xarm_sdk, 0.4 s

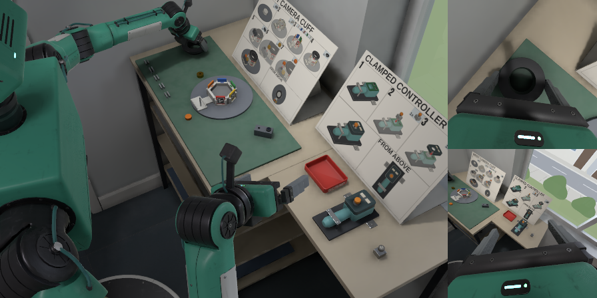R 498 -174 1315, 70 54 -48, 72 -56 42, 110. L 523 828 898, 34 31 -89, 67 -74 0, 99. Base. Camera 310 -667 2023, 13 64 -76, 97 -25 -4
right.set_servo_cartesian([498.2, -174.1, 1314.7, 138.5, -50.7, 86.4])
right.set_gripper_position(850)
left.set_servo_cartesian([522.7, 828.1, 897.9, 180.0, -27.4, 42.1])
left.set_gripper_position(763)
base.move(0.0, 0.0, 0.0)

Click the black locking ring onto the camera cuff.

right.set_servo_cartesian([498.4, -173.9, 1314.6, 138.6, -50.7, 86.3])
left.set_servo_cartesian([524.3, 813.2, 935.9, 180.0, -27.3, 36.9])
left.set_gripper_position(656)
